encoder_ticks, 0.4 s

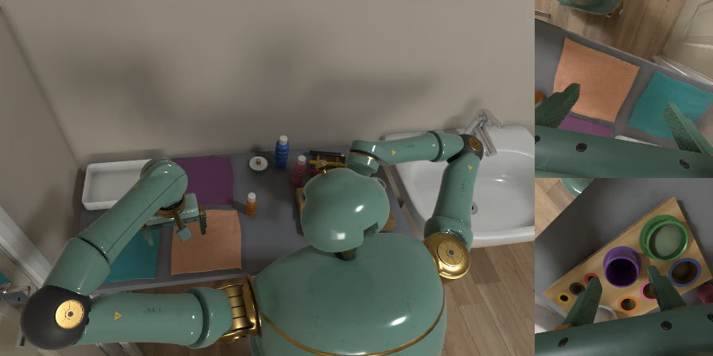R joints 120 44 -82 135 -113 118 -96, 394 -149 95, 0 0 -100, 52 86 0, 60. L joints 31 128 13 134 164 -97 70, 360 313 181, 0 0 -100, 0 100 0, 110. Torso joints 140. Base. Camera -128 279 996, 58 -21 -79, -27 -96 6
3418,2543,1120,3582,766,3386,959,60,2399,3501,2193,3570,3909,939,2850,110,140,0,0,2048

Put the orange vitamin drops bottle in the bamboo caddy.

3446,2426,1123,3478,779,3397,960,57,2399,3502,2193,3570,3909,939,2850,110,140,0,0,2048
